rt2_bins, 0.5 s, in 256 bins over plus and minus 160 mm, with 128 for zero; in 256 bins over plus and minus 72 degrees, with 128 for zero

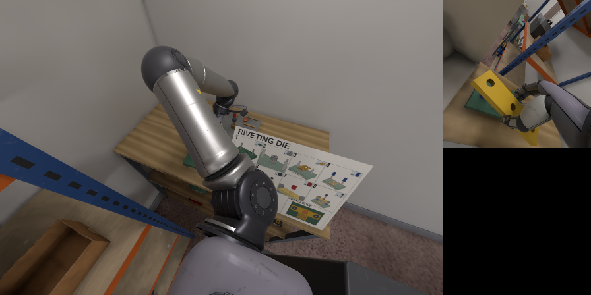R 263 -429 145, -1 -1 -100, 37 93 -1, 34, tips 12 16 105, 20 63 105, 6 63 105, -8 36 46. Base. Head -67 55. Camera 79 -70 648, 22 -52 -82, -92 -39 0

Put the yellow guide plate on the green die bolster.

0 149 159 123 128 128 160 194 128 128 128 128 128 128 128 128 128 128 128 128 128 128 128 128 128
